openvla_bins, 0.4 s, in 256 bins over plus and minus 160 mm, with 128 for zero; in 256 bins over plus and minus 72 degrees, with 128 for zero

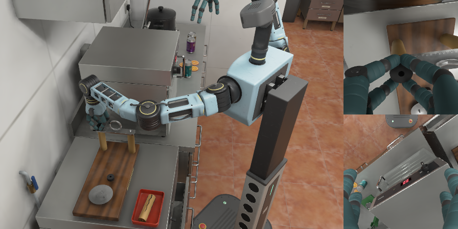R 148 -440 1457, -1 77 64, -67 46 -58, 112, tips 19 -66 131, 19 66 131, -19 66 131, -19 -66 131. L -327 48 1502, 5 78 63, 97 11 -22, 0, tips 20 6 129, 19 -8 130, -19 -10 130, -19 9 131. Base. Camera 1178, 1 -77 -64

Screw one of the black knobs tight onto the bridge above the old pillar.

129 128 128 128 128 128 255 128 128 128 128 128 128 128 128 128 128 128 128 128 122 123 128 118 121 86 128 148 130 128 105 132 128 106 132 128 153 132 128 128 128
